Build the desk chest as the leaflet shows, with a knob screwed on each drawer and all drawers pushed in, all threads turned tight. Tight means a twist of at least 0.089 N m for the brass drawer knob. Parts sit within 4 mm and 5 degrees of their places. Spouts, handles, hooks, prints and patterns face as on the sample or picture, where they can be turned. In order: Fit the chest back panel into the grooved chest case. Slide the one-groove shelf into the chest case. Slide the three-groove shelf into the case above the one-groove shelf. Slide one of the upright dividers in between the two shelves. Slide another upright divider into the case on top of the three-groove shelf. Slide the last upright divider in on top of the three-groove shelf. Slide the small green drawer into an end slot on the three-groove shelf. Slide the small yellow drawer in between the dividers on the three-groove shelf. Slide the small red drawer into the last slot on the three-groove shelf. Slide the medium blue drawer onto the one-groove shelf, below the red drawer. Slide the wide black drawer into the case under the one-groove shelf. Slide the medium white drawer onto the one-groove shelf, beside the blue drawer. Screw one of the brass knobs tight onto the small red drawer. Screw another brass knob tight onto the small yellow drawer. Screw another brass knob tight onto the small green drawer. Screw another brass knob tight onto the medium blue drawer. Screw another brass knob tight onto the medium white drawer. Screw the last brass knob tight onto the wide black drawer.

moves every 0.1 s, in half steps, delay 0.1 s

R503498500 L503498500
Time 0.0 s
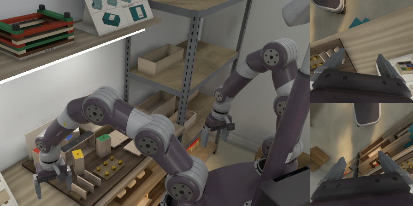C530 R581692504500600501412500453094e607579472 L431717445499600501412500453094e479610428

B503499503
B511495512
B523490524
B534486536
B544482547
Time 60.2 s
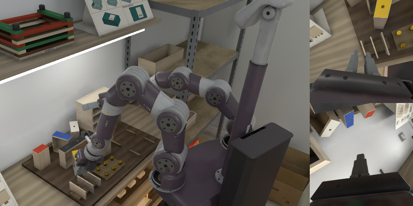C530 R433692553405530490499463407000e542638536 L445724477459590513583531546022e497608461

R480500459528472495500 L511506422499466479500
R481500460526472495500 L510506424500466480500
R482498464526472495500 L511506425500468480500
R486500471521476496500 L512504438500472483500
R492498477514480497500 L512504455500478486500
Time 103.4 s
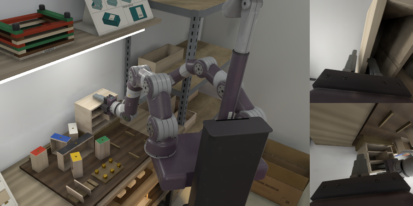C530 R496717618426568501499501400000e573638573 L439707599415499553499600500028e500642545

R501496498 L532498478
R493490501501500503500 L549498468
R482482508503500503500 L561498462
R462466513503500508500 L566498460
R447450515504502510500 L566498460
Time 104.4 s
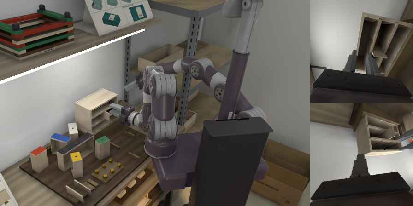C530 R476697620417555505496504400000e568639570 L464711583415499553499600500026e515641544

R434496467497500518500 L506566496
R450518475497500514500 L500554500
R473520487499500508500 L500540500
R490512494 L503522499
R501502496501500503500 L503506497
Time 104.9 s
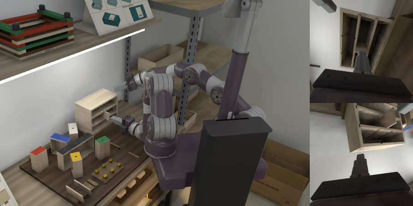C530 R463697614411545504496501400000e562646567 L464726583415499553499600501000e515657549

hold
hold
R501508498 L497496501
R499516497 L494496504
R499518497 L493496506499500502500
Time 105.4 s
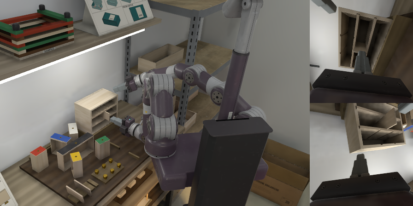C530 R463699614411545504496502400000e562647567 L464726583415499553499600501000e514658549

R501514498497500501500 L493494506
R503512499 L491494505
R505512498500500500500 L491494505498502499500
R505514498 L488496508
L483496510
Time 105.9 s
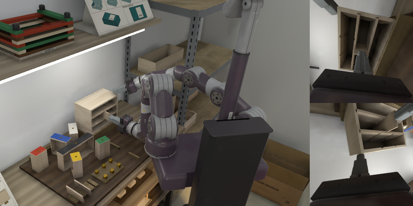C530 R462701614410543504496501400000e561650568 L461725585416499554499600500000e512657549

R503514499 L480498513
L477498514
L479498515
L480496513
L483498510
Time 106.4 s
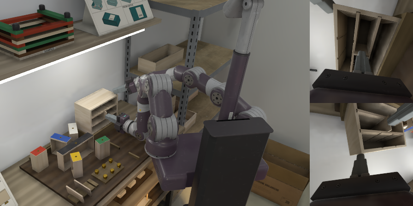C530 R462701614410543504496501400000e561650568 L457725588416500554499600499000e508657549

L487498510
L491496505
hold
hold
hold
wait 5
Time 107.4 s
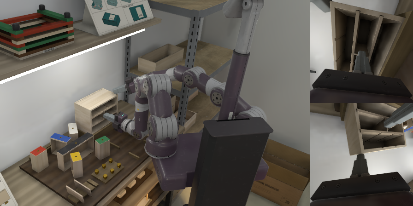C530 R462701614410543504496501400000e561650568 L454725589416500554499600499000e507657549

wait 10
L497498501
L497498503
L494498504
hold
hold
hold
hold
L509498495
L522496489499500502500
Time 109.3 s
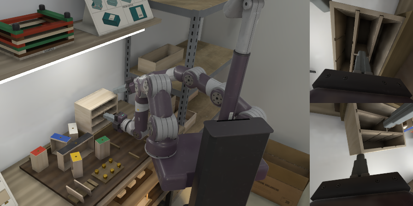C530 R462701614410543504496501400000e561650568 L454725589416500554499600499000e506657549

L529492499491500505500
L527484513485500511500
L524480525476500516500
L524478531473500519500
L523478533473500519500
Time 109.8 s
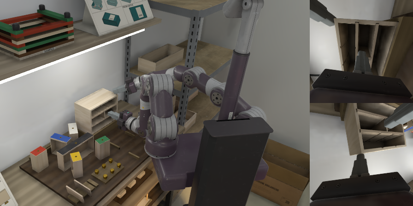C530 R462701614410543504496501400000e561650568 L460722592416499554490599486000e511655550

L519480529476500516500
L506486524483500510500
L494492519491500505500
L488496513
L488498508
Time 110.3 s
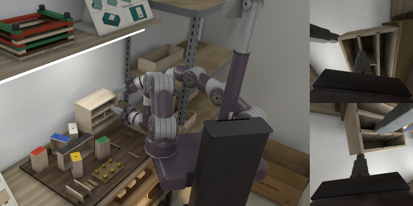C530 R462701614410543504496501400000e561650568 L462719599416499554481594471000e515652552

L489500506
L491502505
hold
hold
hold
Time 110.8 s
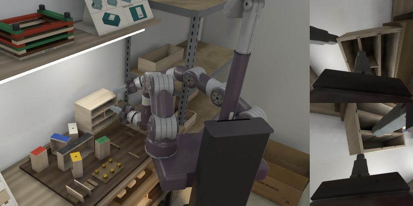C530 R463701614410543504496501400000e561650568 L461719600416499554480594472000e513653552

hold
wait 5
L513500490
L526500474499500497522
L511500440497498486500
L487500409498496473500
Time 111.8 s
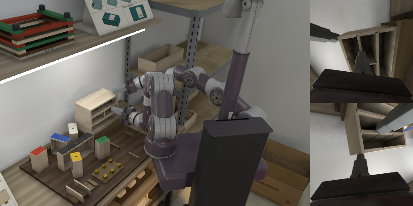C530 R462701614410543504496501400000e561650568 L464719597416501554482594471013e515652552

L469502390501492466500
L462504386502490462500
L460502389504488463500
L464500391507484462500
L467498399510480463500
